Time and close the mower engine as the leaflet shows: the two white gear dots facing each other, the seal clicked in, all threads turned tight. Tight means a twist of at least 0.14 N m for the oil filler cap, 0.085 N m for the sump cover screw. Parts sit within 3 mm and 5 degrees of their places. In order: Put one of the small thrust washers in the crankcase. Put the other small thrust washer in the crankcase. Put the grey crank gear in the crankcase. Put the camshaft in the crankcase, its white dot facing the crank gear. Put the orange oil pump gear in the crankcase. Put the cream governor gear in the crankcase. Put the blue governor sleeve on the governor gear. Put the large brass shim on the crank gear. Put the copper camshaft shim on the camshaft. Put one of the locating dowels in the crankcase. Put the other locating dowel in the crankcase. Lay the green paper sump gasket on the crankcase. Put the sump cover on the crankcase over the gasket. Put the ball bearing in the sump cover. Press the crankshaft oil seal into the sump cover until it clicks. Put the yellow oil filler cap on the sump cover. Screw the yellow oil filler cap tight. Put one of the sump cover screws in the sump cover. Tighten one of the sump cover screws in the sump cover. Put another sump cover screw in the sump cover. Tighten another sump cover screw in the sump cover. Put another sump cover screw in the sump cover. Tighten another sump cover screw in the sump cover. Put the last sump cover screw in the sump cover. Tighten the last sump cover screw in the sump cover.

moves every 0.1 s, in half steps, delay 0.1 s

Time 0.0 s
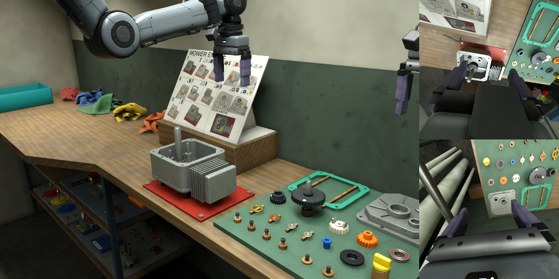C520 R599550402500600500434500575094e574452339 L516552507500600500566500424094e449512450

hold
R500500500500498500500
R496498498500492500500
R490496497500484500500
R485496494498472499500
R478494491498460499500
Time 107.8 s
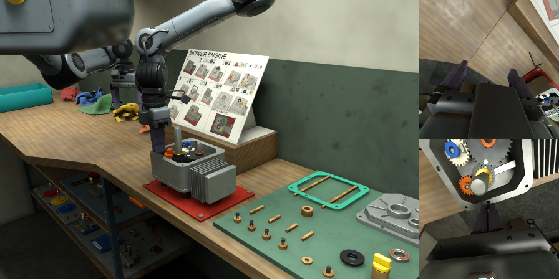C520 R462595487500600500551500414007e526492473 L426584568500600500594500465094e402534494

R500514500
R500512500
R500510500
R502510499
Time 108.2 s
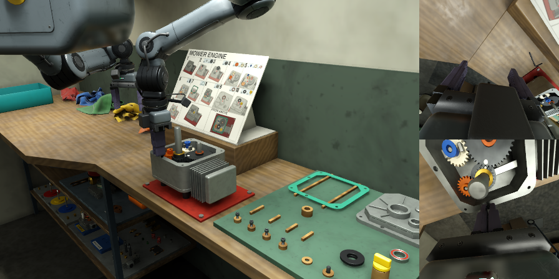C520 R462597487500600500551500414007e526493473 L426584568500600500594500465094e402534494

hold
hold
R500500500
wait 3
R500500500500500500510
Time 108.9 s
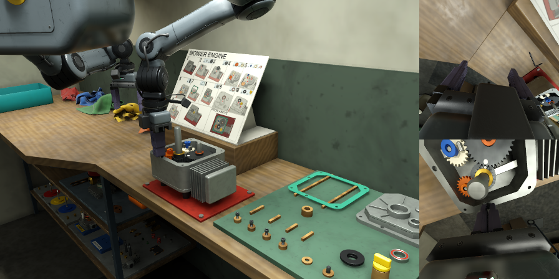C520 R462597487500600500551500414007e526493472 L426584568500600500594500465094e402534494

R500500500500500500506
hold
hold
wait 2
R500496500
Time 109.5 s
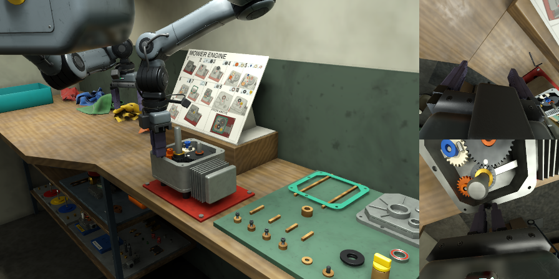C520 R462597487500600500551500414013e526493472 L426584568500600500594500465094e402534494

R500490500
R504486502
R509488506
R510492508
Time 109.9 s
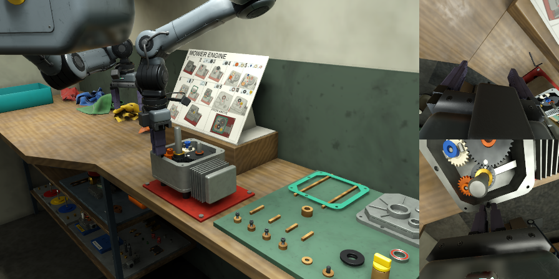C520 R463595488500600500551500414013e527492472 L426584568500600500594500465094e402534494

R506496506
hold
hold
R500500500500500500487
hold
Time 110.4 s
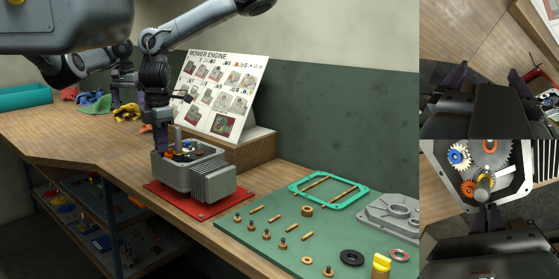C520 R464594489500600500551500414013e527491472 L426584568500600500594500465094e402534494

hold
hold
hold
hold
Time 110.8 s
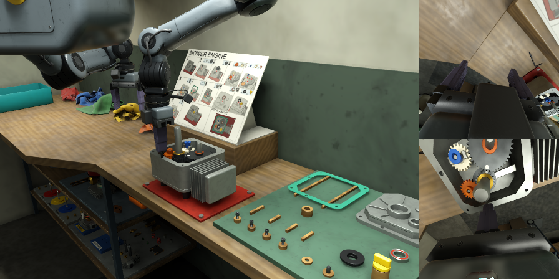C520 R464594489500600500551500414000e527491472 L426584568500600500594500465094e402534494

R499504498
R501510497
R501516497
R503518498
R502522496
